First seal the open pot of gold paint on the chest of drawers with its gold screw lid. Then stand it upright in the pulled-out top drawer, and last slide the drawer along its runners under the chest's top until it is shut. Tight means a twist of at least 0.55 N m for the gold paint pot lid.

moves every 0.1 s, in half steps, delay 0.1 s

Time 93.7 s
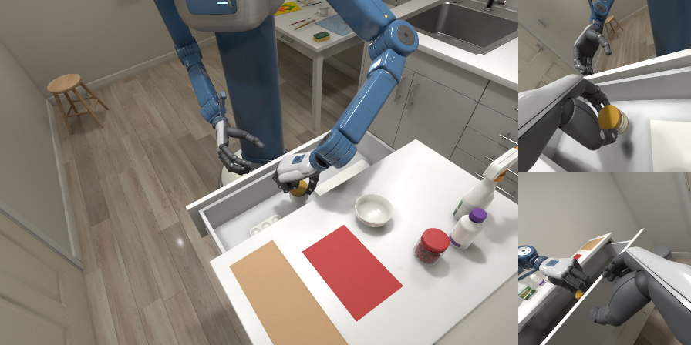C548 R468704448584532456454500411083t521514676i529618678m506618678r482619673l460621655e396667603 L507714414500600500591500458054t522472676i535395678m508398678r485439579l469441572e587629487

R504538505501508502500e538498500 L498526501
R503526503e528498498 L499516503
R501510502501502502500e518498496 L499506503t504468492
Re513498499 L499500503
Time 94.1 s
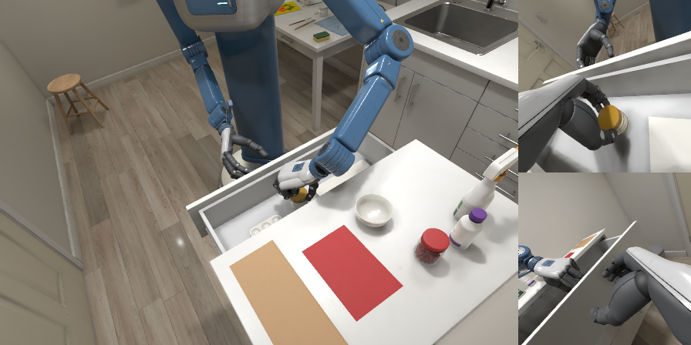C548 R469712448582533453450500413083t521514676i529618678m506618678r482619673l460621655e400666603 L507720414501600500591499459054t523472676i535395678m508398678r485439579l469441572e586631487

hold
R499498503 L499496503500498500500
hold
hold
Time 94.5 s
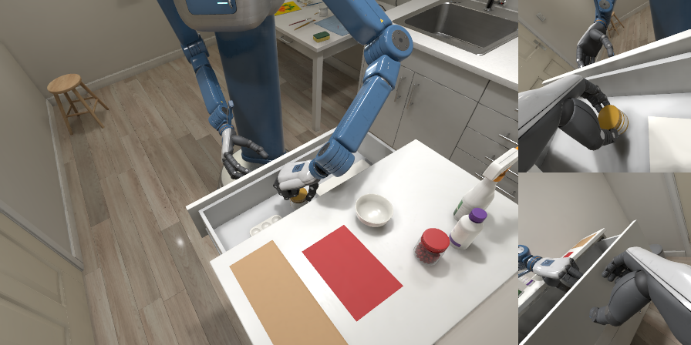C548 R469712448582534453450500413083t521514676i529618678m506618678r482619673l460621655e401666604 L507720414500600500592500460054t523472676i534395678m508398677r485439579l469441572e586631487

hold
hold
R498500501 L498496501
hold
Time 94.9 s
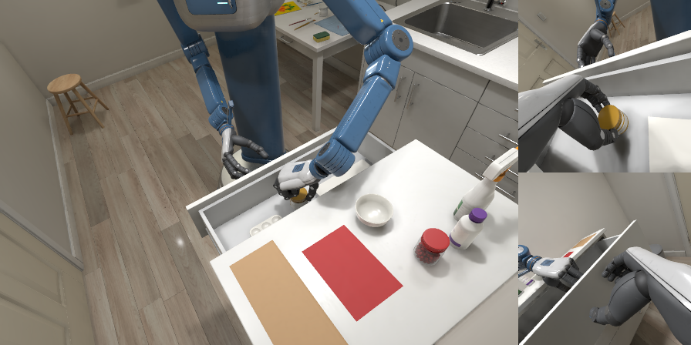C548 R469712448582534453450500413083t521514676i529618678m506618678r482619673l460621655e401666604 L507720414500600500592500460054t523472676i534395678m508398677r485439579l469441572e586631487

hold
Rt500502500i500499500l500498500
Rt500506500i500496500m499496500r500496500l500495500 L499498503
Rt500506500i500495500m499495500r500495500l500494500 L499504503
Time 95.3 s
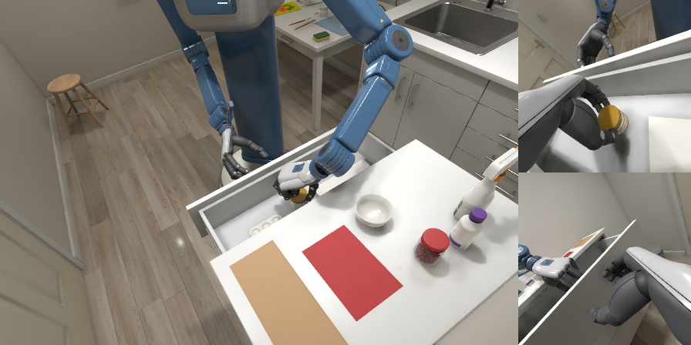C548 R469712448582534453450500413081t521515676i529618678m506618678r482619673l461620655e401666603 L507720414500600500592500460054t523472677i534395678m508398677r485439579l469441572e586631487

Rt500505500i500495500m500495500r500495500l500494500 L497508503
Rt500504500i500495500m500495500r500495500l500494500 L496508502
Rt500504500i500495500m500495500r500495500l500494500 L498508501
Ri500496500m500495500r500495500l500494500 L499508503
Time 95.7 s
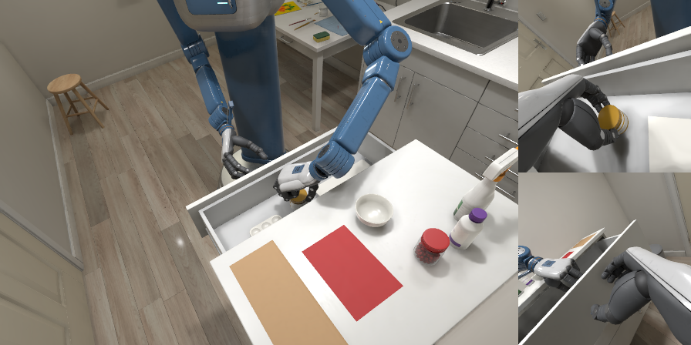C548 R469712448582534453450500413068t522522676i529611678m506611678r482612673l460612655e401666603 L507722414500600500592500460054t523472677i534395678m508398677r485439579l469441572e585632487

Rt500504500i500496500m500495500r500495500l500494500 L499508503
Ri500496500m500495500r500495500l501494500 L499508503
Rt500504500i500496500m500495500r500495500l501494500 L499496503
Rt500504500i500496500m500495500r500495500l500494500
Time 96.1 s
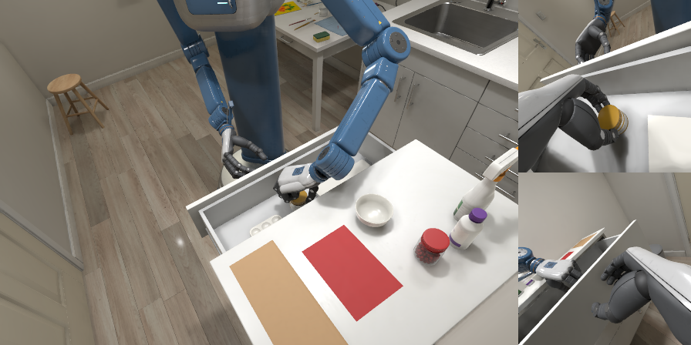C548 R469712448582534453450500413058t522526676i529606678m506605678r482605673l461604655e401666603 L507723414500600500592500460054t524472677i534395678m508399677r485439579l469441572e585632487

Rt500504500i500496500m500495500r500495500l500495500
Rt500504500i501496500m500495500r500495500l500495500
Rt500504500i501496500m500495500r500495500l500495500
Rt500504500i500496500m500495500r500495500l500495500
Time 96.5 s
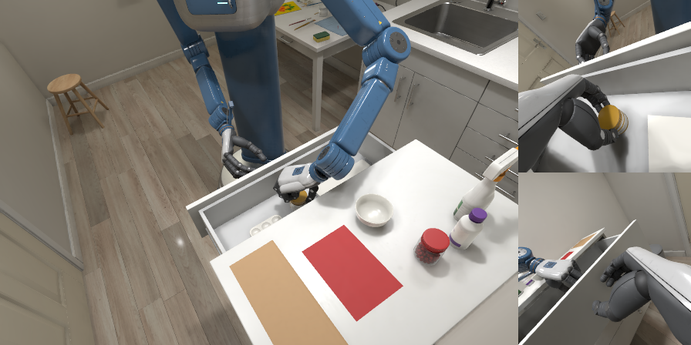C548 R469712448582534453450500413047t522531676i530601678m506598678r482599673l461597655e401666603 L507723414500600500592500460054t524472677i534395678m508399677r485439579l469441572e585632487

Rt499504500i500496500m500495500r500495500l500495500 Lt502471493i498515497m500512496
R500498500t499504500i500496500m500495500r500495500l500495500 Lt501487498i499507499m500505498
R501498497t500505500i500496500m500495500r500495500l500495500 Lt500501500i501500500m500500501l500500501
R502498495t500505500i500496500m500495500r500495500l500495500 Li500499500m500499500l500500501
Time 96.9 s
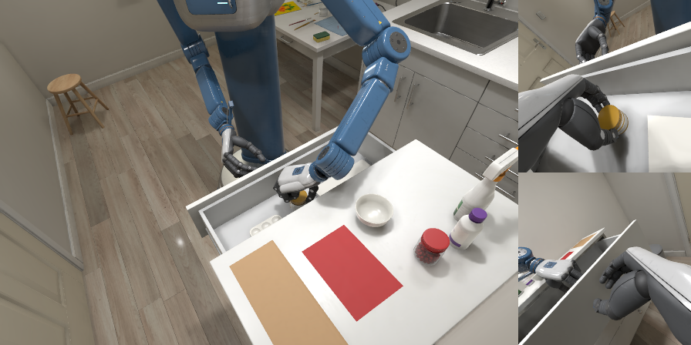C548 R469712447582534453450500413036t521536677i530595678m506592678r483592673l461590655e401666603 L507723414500600500592500460056t524473677i534394678m509398677r485439579l469441572e585632487

R502498495t500505500i500496500m500495500r500495500l500495500 Ll501500500
R503498497t500505500i500496500m500495500r500495500l500495500 Lt500499500i500499500m500499500l501500500
R503498497t500505500i500496500m500495500r500495500l500495500 Lt500501500i500498500m500498500
R503498497t500505500i500496500m500495500r500495500l500495500 L499490503t500505500i500494500m500493500r500501502l500501502
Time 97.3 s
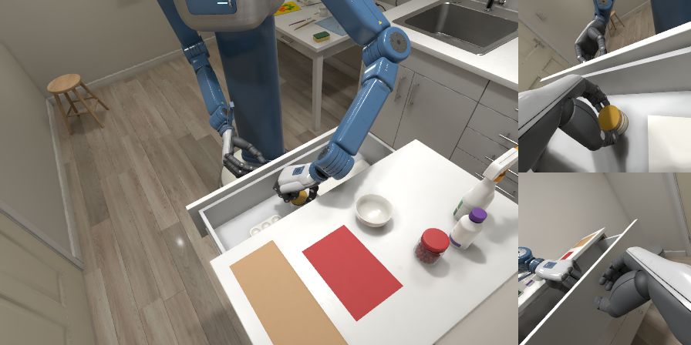C548 R470712446582534453450500413024t521542677i530590678m506585678r483586673l461584655e402667602 L507723414500600500592500460059t524475677i535393678m509396677r485439579l469441572e585632487

R503498497t500505500i500496500m500495500r500495500l500495500 L499480503t499508500i499492500m500490500r500500505
Rt500505500i500496500m500494500r500495500l500496500 L498458501t498507500m500491500r500501506l502503505
Rt500505500i500496500m500494500r500494500 L499436503t498503500r501505506l502503508
Rt500505500i500496500m500494500r500494500 L501410502r501504506
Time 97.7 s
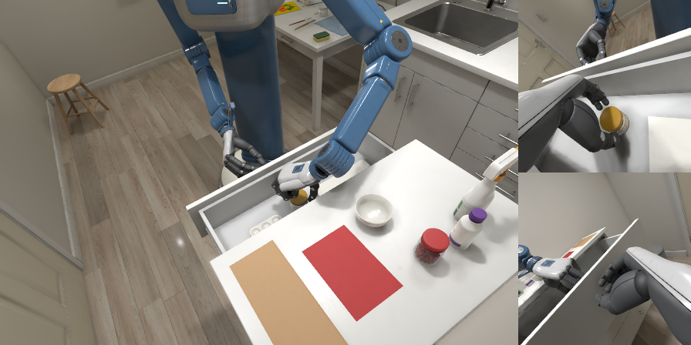C548 R471713445582534453450500413010t522549677i530584678m506577678r482578673l460577655e402667601 L507715414501600499592499460076t522483677i534385678m509385678r486441586l470444578e588629487

Rt500505500i500496500 L499394503r500501507l500500505
Rt500505500i500496500 L498386501l500500503
Rt500505500i500496500 L498384501r500500503
R498498501t499505500i500495500 L503384503r500500501l501500501
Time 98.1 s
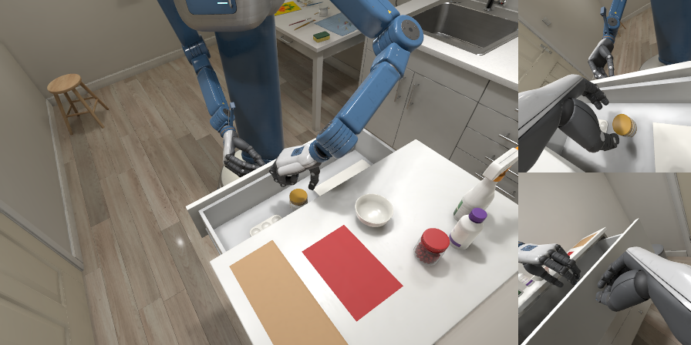C548 R471713445582534453450500413001t522555677i530580678m506574678r483574673l460577655e402667601 L507696414501600499592499460077t522483677i534385678m509385678r486443593l469444584e594621486

Rt499504500i500495500 L510386507r500500501
Ri500495500 L522390514
Rt501505498i500498499m500498499 L533394524
Rt502514495i499494497m500496498 L542408529
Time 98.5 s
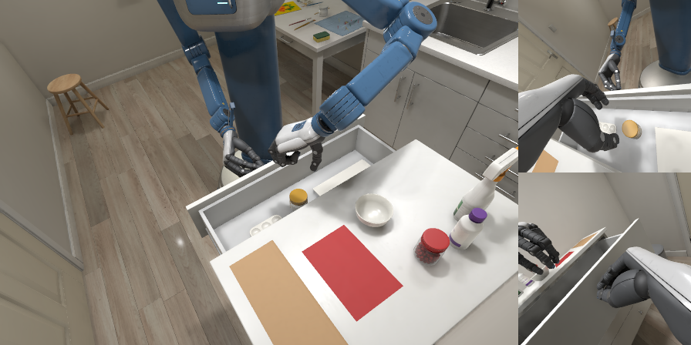C548 R471713445582534453450500413000t521558677i530575678m506573678r483574673l460577655e402667601 L510673415500600499592499460077t522483677i534385678m509385678r486443594l470444584e602610486

Rt503522491i499490495m500494497 L545426530
Rt502515495i499492497m500497498 L539448526
Rt501506499i500496499m500499500 L529464520
Rt500499500i500499500m500501500 L517480512
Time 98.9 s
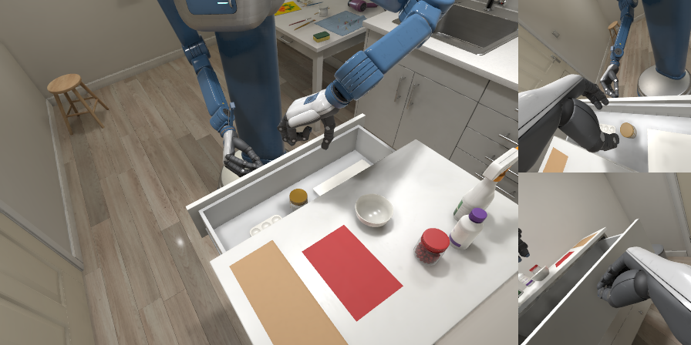C548 R471712445582534453450500413000t521562675i530576678m505572677r483574673l460577655e402667601 L518659420500600499592499460077t522483677i534385678m509385678r486443594l470444584e610599491

hold
L499496503
hold
hold
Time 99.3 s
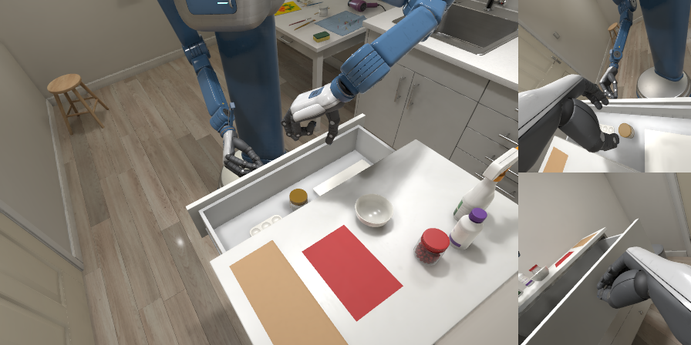C548 R471713445582534453450500413000t521560676i530576678m505572677r483574673l460577655e402667601 L519658421500600500592500460077t522483677i534385678m509385678r486443594l470444584e611599491

Rt500502499
hold
L500498504
Rt501503500i499498499
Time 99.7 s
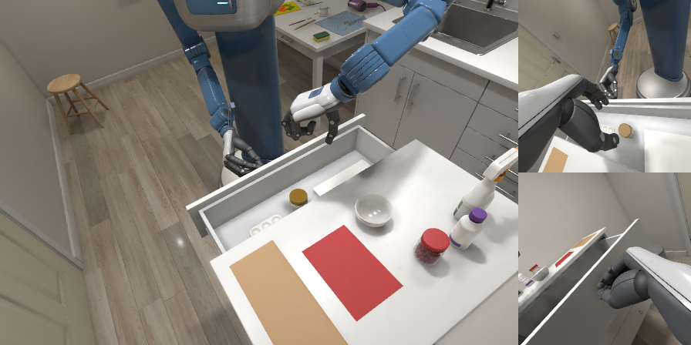C548 R471713445582534453450500413000t521560675i530576678m505572677r483574673l460577655e402667601 L520658421500600500592500460077t522483677i534385678m509385678r486443594l470444584e611598491

hold
hold
hold
R502498495
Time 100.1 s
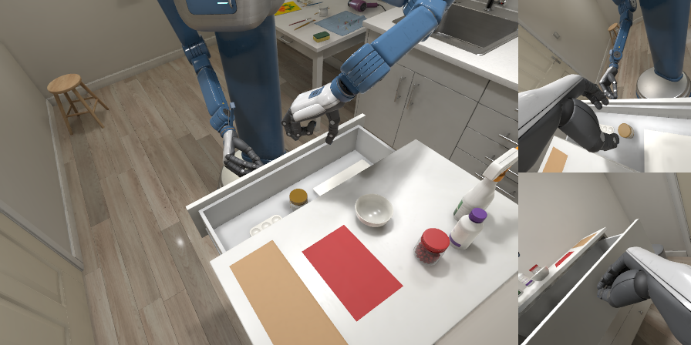C548 R471713445582534453450500413000t521561676i529577678m505573677r483574673l460577655e402667601 L520658421500600500592500460077t522483677i534385678m509385678r486443594l470444584e611598491

R507496486
R512496479
R515498475
R518498472
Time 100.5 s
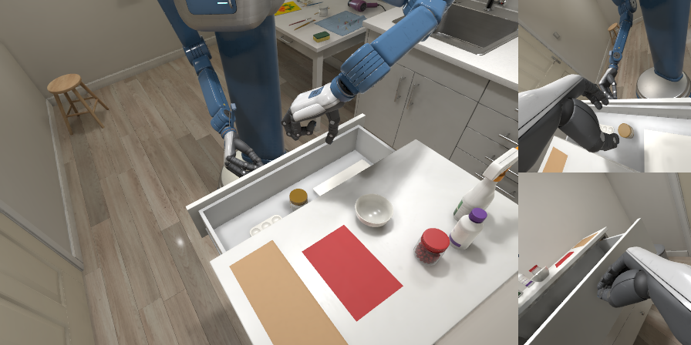C548 R473712441582534453450500413000t521560676i529575677m505573677r483574673l460577655e405667597 L520658421500600500592500460077t522483677i534385678m509385678r486443594l470444584e611598491

R522496466t501502499i501500500e519506460
R535496451
R539496442t501504498i501503501 L500500500
R533494456
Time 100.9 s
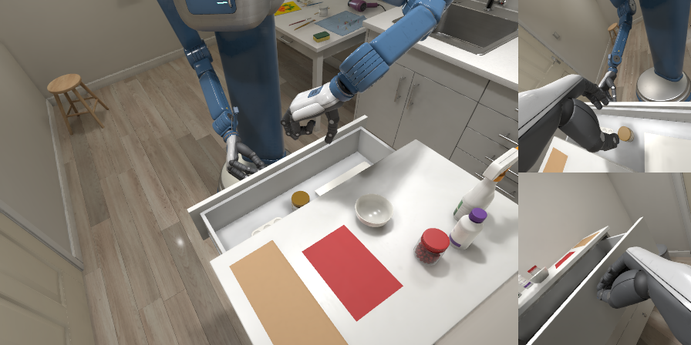C548 R476713434582533453450500413000t520558676i530572676m505573677r483574673l460577655e408669589 L519657422500600500591499460077t522483677i534385678m509385678r486443594l470444584e611598491

Rt501503499
Ri500502501
hold
R503496501
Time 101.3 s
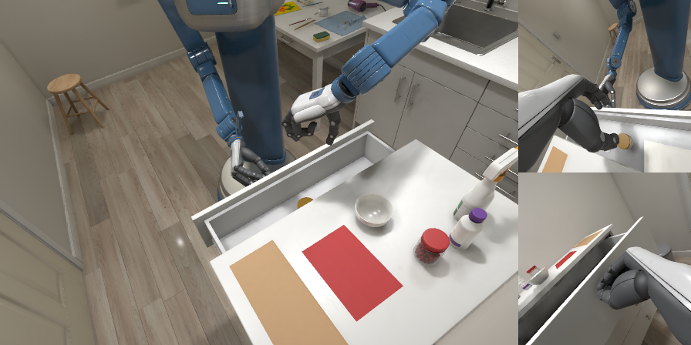C548 R479713430582534453450500413000t520558676i530574677m505573677r483574673l460577655e410669587 L520658421500600500592500460077t522483677i534385678m509385678r486443594l470444584e611598491

hold
L499498503
R504498494 L501498502
R507496490e501502484
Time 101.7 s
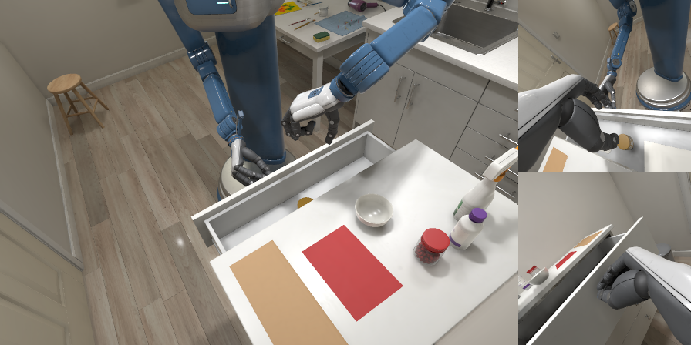C548 R479713430582534453450500413000t520558676i530574677m505573677r483574673l460577655e411669586 L520658422500600500592500460077t522483677i534385678m509385678r486443594l470444584e611598491

R508496490
R512496488t501503499i501504502
R514496487i501505502
R513496485
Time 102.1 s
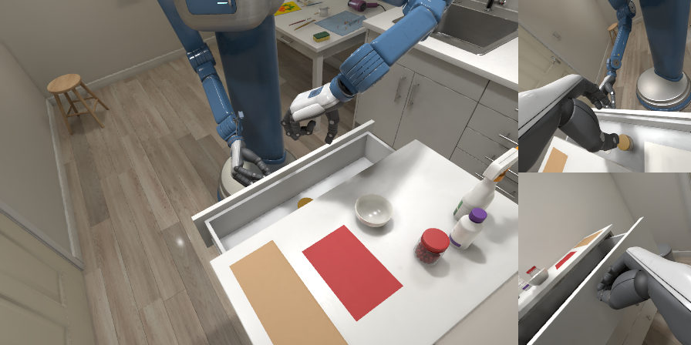C548 R480713429582534453450500413000t520557676i530571676m505573677r483574673l460577655e410669584 L519658422500600500591500460077t522483677i534385678m509385678r486443594l470444584e611598491

R513496485
R514496487
R513496490
R509496491i501505502
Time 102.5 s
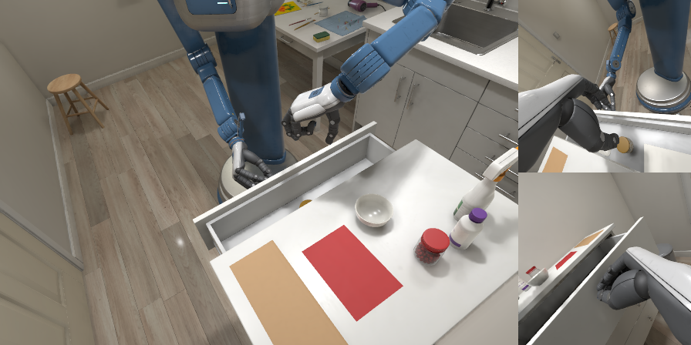C548 R481713426582534453450500413000t520557676i530572676m505573677r483574673l460577655e411669582 L520658422500600500592500460077t522483677i534385678m509385678r486443594l470444584e611598491

Rt500503499
hold
hold
R507496497t501502499i501506502
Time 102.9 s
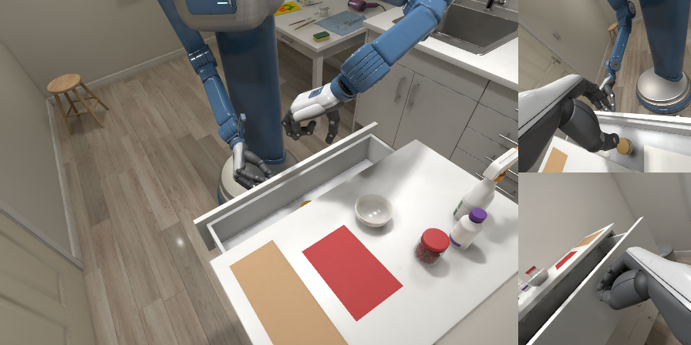C548 R481713426582534453450500413000t520557676i530572676m505573677r483574673l460577655e412669582 L520658422500600500592500460077t522483677i534385678m509385678r486443594l470444584e611598491

hold
R508496494
hold
hold
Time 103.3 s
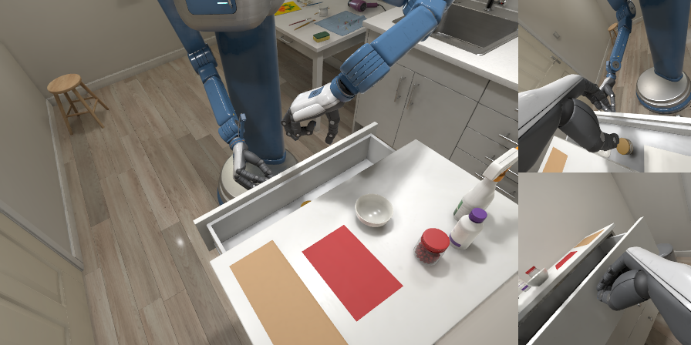C548 R482713425582534453450500413000t520557676i530571676m505573677r483574673l460577655e412669582 L520658422500600500592500460077t522483677i534385678m509385678r486443594l470444584e611598491

hold
R508496494497492495500
R512496488496484491500
R513498476495480489500
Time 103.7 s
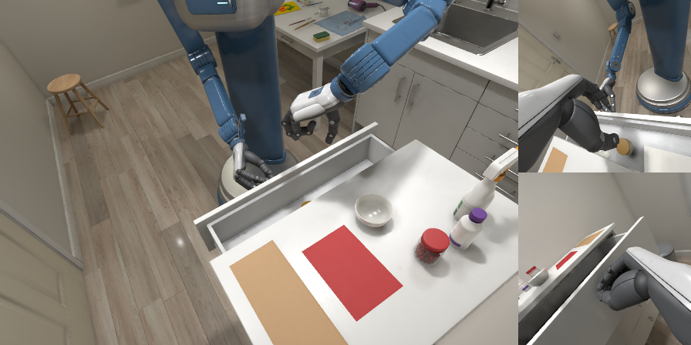C548 R482713425585530456454500411000t520556676i530571676m505573677r483574673l460577655e403671577 L520658422500600500592500460077t522483677i534385678m509385678r486443594l470444584e611598491

R519498469494478487500
R525498460495478489500
R531500448496480491500
R539498438497484493500e444472345
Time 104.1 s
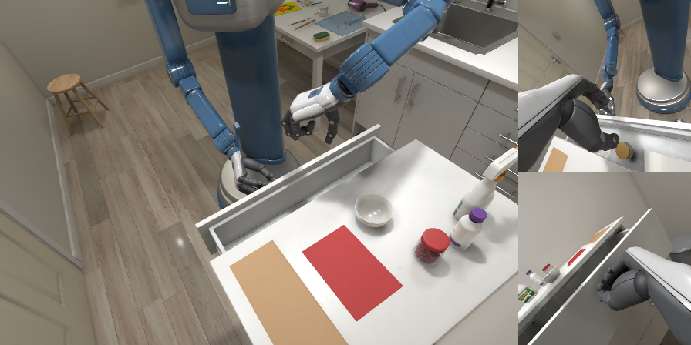C548 R486713418592521467466500406000t520556676i530572676m506570676r483574673l460577655e382671553 L519658421500600500591499460077t522483677i534385678m509385678r486443594l470444584e611598491

R544498429497486495500e472464345
R547496421t500503499m500503502e510462365
R551496419
R549494424
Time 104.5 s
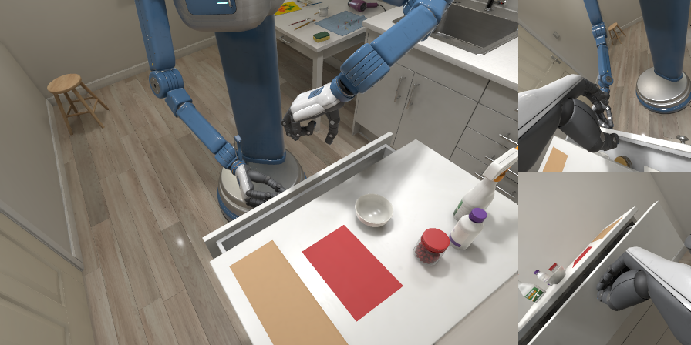C548 R495713403594518472471500404000t520556676i531573677m506569676r483574673l460577655e382664528 L520658421500600500592500460077t522483677i534385678m509385678r486443594l470444584e611598491

R544494433i500504501
R537494446e539462418
R531494457e532462426
R522494468
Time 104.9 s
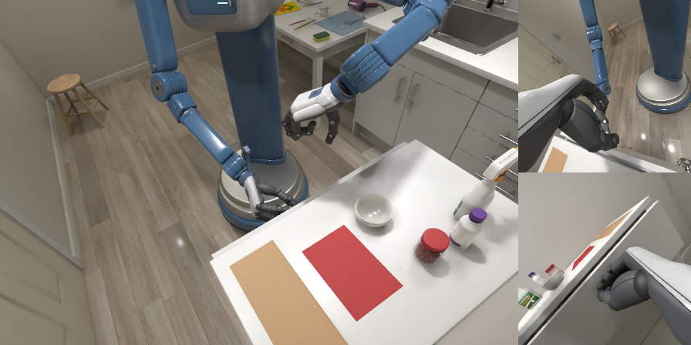C548 R502713392594518472472500404000t520557676i530574676m506569676r483574673l460577655e389658513 L520658421500600500592500460077t522483677i534385678m509385678r486443594l470444584e611598491

R517494479i500503501
R510494489
Rt500503499i500502501
hold
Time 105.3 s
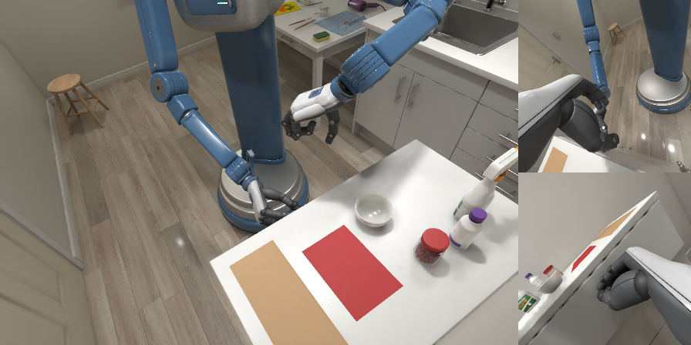C548 R503713389594519472472500404000t520557676i530574677m506569676r483574673l460577655e391656509 L520658422500600500592500460077t522483677i534385678m509385678r486443594l470444584e611598491

hold
R505496497
R508496494e508482470
R511496490500498500500i500502501
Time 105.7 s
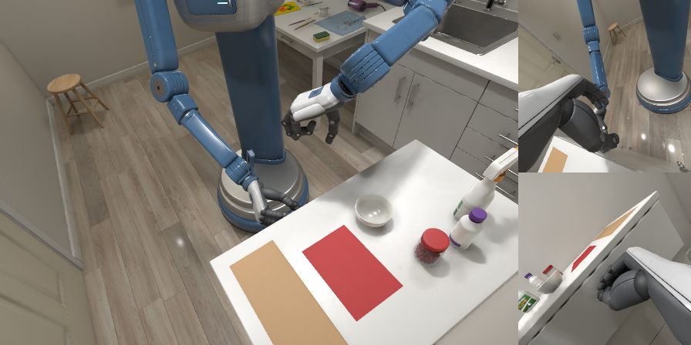C548 R504713388594519472472500404000t520557676i530573677m506569676r483574673l460577655e391655508 L520658422500600500592500460077t522483677i534385678m509385678r486443594l470444584e611598491

R510496489
R510496489
R507496492i500500501e514478469
R508496494t499503500e513478470
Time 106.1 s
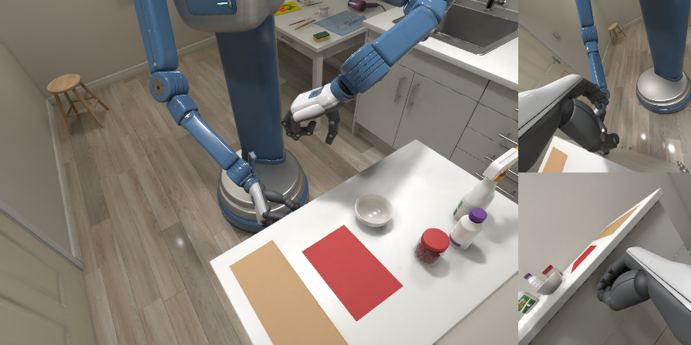C548 R505713386594519472472500404000t520557676i530573677m506569676r483574673l460577655e393652504 L520658421500600500592500460077t522483677i534385678m509385678r486443594l470444584e611598491

R509496491i500501500e517478470
R510496489e522478472
R514494487e527478472 L500498500
R499498503500500500500t500505498e505498496 L500500500
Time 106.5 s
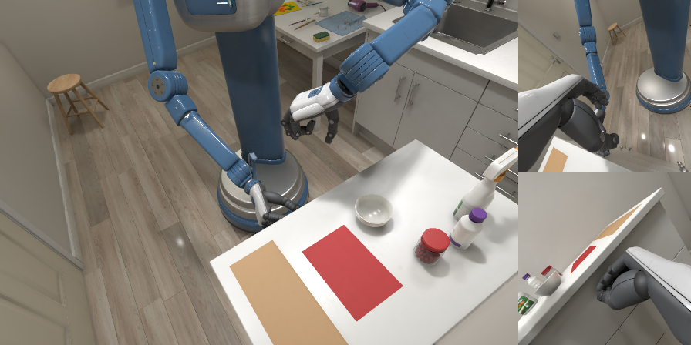C548 R505713385594519472472500404000t520555677i530570676m506566675r483574673l460577655e394650502 L519657422500600500591500460077t522483677i534385678m509385678r486443594l470444584e611598491

hold
hold
Rt500503499 L497496503
R507492501 L498496505
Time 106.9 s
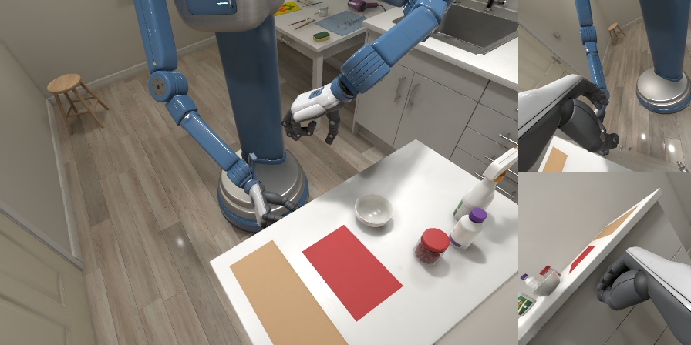C548 R505714385594520472471500404000t520556676i530572676m506568676r483574673l460577655e393652503 L520658421500600500592500460077t522483677i534385678m509385678r486443594l470444584e611598491

hold
R504492505m500505502
R495492518t500498500i500506502m499510503r500504500l500504501e486500498
R482494537t500488500i500511501m500513502r500510500l499509501e462510513
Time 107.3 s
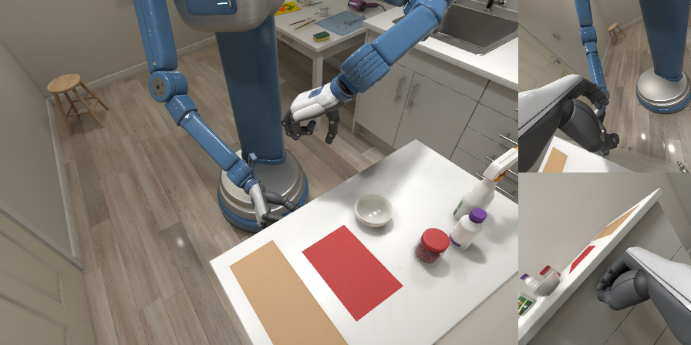C548 R505714385594520472471500404000t520557676i530574677m506570676r483574673l460577655e391652504 L520658422500600500591500460077t522483677i534385678m509385678r486443594l470444584e611598492

R466496560t500482501i500515501m500516502r500517500l500513500e442524540
R458496575i500514500m500514500r500514500l501508499 L495496504
R460496571m500510500l501509499
R470496558t501499500l500507500
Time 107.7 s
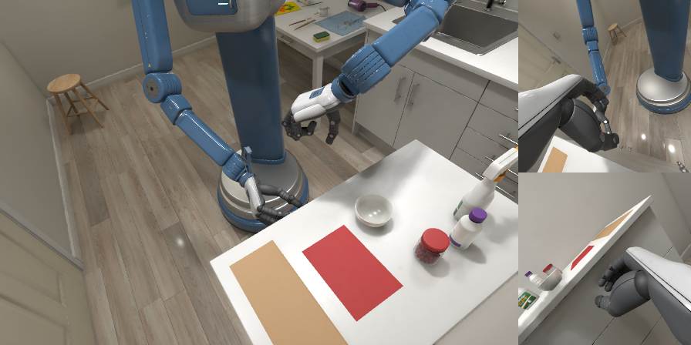C548 R498713397594520472471500404028t520540677i530590678m505589678r483591673l461590655e379659517 L520658422500600500592500460077t522483677i534385678m509385678r486443594l470444584e611598491

R479496541l500505500
R486498526
R493498514
hold
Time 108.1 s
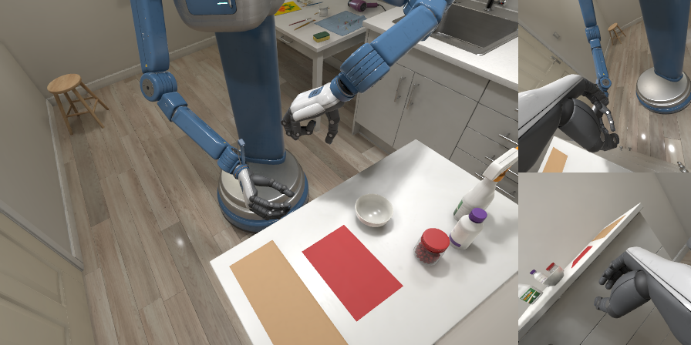C548 R494713404594520472471500404031t521540677i530592678m506592678r482593673l461596655e375661522 L520658422500600500592500460077t522483677i534385678m509385678r486443594l470444584e611598491

Rt501501500
R497496503
hold
hold
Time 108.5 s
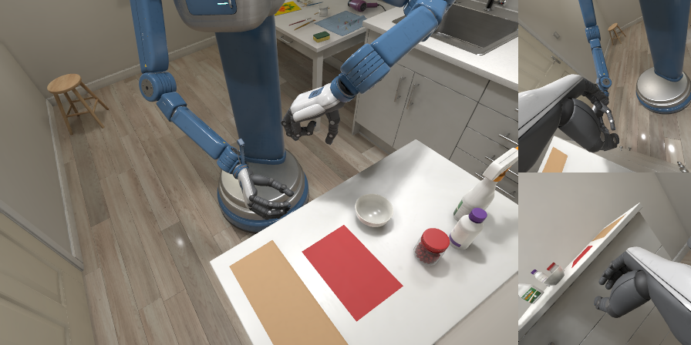C548 R494713404594519472472500404030t521541677i530592678m506592678r482593673l461596655e374661522 L520658422500600500592500460077t522483677i534385678m509385678r486443594l470444584e611598491

hold
R499496503
hold
hold
